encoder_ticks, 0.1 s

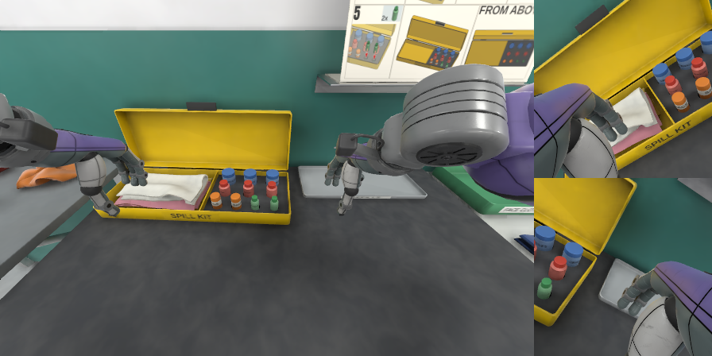R joints 127 57 -80 134 -115 88 -98, 468 -146 159, 1 8 -100, 100 -8 1, 68, tips 15 5 124, 24 88 125, 6 89 125, -10 40 66. L joints 129 79 -73 136 -103 85 -124, 434 252 192, 0 0 -100, -100 1 0, 60, tips 15 -9 124, 21 -84 125, 4 -84 125, -13 -85 121. Torso joints 339. Base. Head 0 38. Camera 197 0 412, 79 0 -62, 0 -100 0
3496,2700,1140,3574,745,3053,933,68,15,5,124,24,88,125,6,89,125,-10,40,66,3517,2946,1222,3595,880,3013,638,60,15,-9,124,21,-84,125,4,-84,125,-13,-85,121,339,0,0,2048,2047,2480

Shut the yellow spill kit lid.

3516,2776,1164,3615,797,3058,859,70,15,4,124,24,89,125,6,89,125,-10,40,66,3518,2945,1222,3595,880,3014,639,60,15,-9,124,21,-84,125,4,-85,125,-13,-85,121,339,0,0,2048,2047,2480
